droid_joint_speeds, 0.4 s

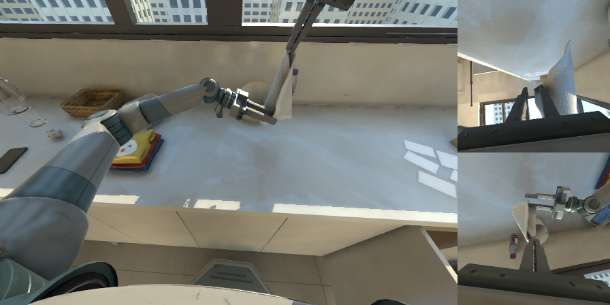R joints 115 31 -76 93 90 -96 76, 673 -121 406, 48 13 -87, 14 96 23, 4. L joints 76 27 -75 90 126 -43 -52, 642 -111 177, -5 -94 -34, 100 -6 0, 31. Torso joints 668. Base. Head 6 48. Camera 135 8 522, 67 7 -74, 10 -99 0

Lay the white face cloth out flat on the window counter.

[0.00, 0.00, 0.00, 0.00, 0.00, 0.00, 0.00, 0.96, 0.00, 0.00, 0.00, 0.00, 0.00, 0.00, 0.00, 0.76, 0.000, 0.000, 0.000, 0.000, 0.00, 0.00]
